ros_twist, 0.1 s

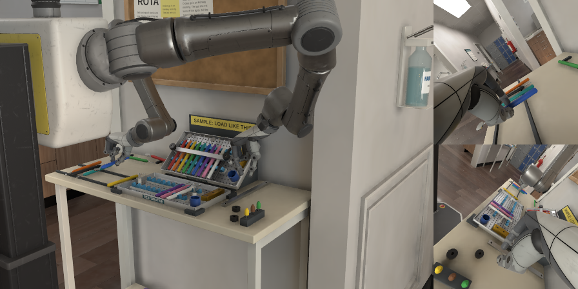R 474 -271 116, 0 0 -100, 0 100 0, 6, tips 16 33 134, 18 62 135, 7 48 68, -11 46 60. L 454 260 66, 1 44 -90, 7 -90 -44, 0, tips 17 -39 134, 17 -62 135, 7 -48 73, -11 -44 65. Camera -645 -1021 545, 77 59 -25, 60 -80 -1

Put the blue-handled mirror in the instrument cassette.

right_twist: {linear: {x: 0.000, y: 0.000, z: 0.000}, angular: {x: 0.00, y: 0.00, z: 0.00}}
right_gripper: {position: 0.005}
right_thumb: {thumb_x: 0.000, thumb_y: 0.000, thumb_z: 0.000}
right_index: {index_x: 0.000, index_y: 0.000, index_z: 0.000}
right_middle: {middle_x: 0.000, middle_y: 0.000, middle_z: 0.000}
right_ring: {ring_x: 0.000, ring_y: 0.000, ring_z: 0.000}
left_twist: {linear: {x: -0.007, y: -0.100, z: 0.049}, angular: {x: -0.04, y: 0.00, z: 1.31}}
left_gripper: {position: 0.000}
left_thumb: {thumb_x: 0.000, thumb_y: 0.000, thumb_z: 0.000}
left_index: {index_x: 0.000, index_y: 0.000, index_z: 0.000}
left_middle: {middle_x: 0.000, middle_y: -0.001, middle_z: -0.014}
left_ring: {ring_x: 0.000, ring_y: -0.006, ring_z: -0.015}
